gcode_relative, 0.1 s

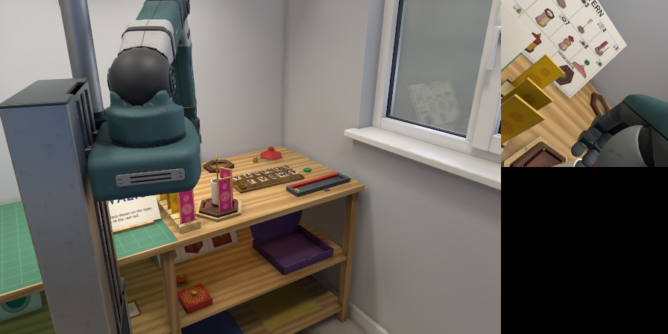R 195 561 219, 22 7 -97, -2 100 6, 19, tips 15 30 125, 21 64 126, 4 64 125. Base. Camera 75 -738 729, 22 90 -37, 97 -24 -1

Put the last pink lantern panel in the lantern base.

G91 G1 X-7.7 Y-10.0 Z-6.5 A-0.5 B-1.9 C3.1 S18.6
